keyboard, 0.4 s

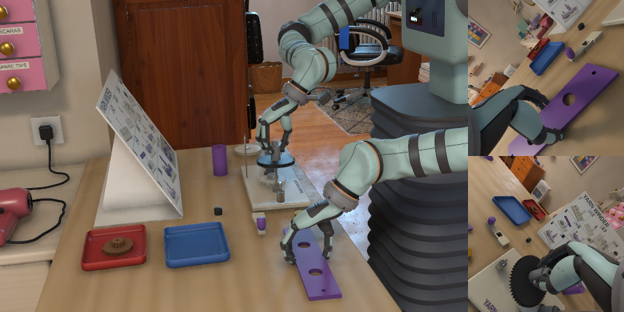R 70 409 1185, 0 100 2, -99 0 -14, 13, tips 13 24 104, 21 49 105, 5 51 105. L 108 517 892, 0 100 0, 100 0 9, 48, tips 12 -10 104, 20 -70 105, 5 -71 105. Base. Camera 529, -2 34 94, 100 6 0

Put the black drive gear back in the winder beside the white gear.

R> a2 s2 x13 L> x15
